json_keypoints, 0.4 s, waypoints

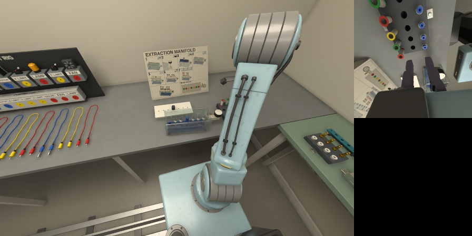R 428 -279 155, 0 0 -100, -100 9 0, 24. Base. Head -15 52. Camera 12 165 608, 60 -16 -79, -26 -97 0
{"arm": {"points": [428.4, -279.8, 274.7, 450.2, -281.3, 154.7, 406.7, -277.6, 154.7]}, "base": [0.0, 0.0, 0.000], "head": [-0.262, 0.906]}

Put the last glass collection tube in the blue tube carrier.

{"arm": {"points": [434.4, -400.2, 245.6, 456.1, -401.5, 125.6, 413.0, -398.6, 125.6]}, "base": [0.0, 0.2, 0.000]}
